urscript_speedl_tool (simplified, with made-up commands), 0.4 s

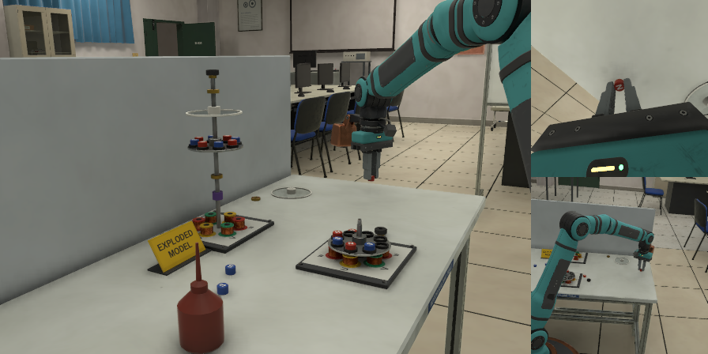R 285 313 1310, 0 100 0, -84 0 -54, 17. Camera 358, 0 23 97, 100 2 0

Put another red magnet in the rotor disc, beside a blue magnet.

speedl(in_tool([0.177, 0.149, -0.042, -0.02, 0.00, 0.37]), a=5)
rq_move(231)
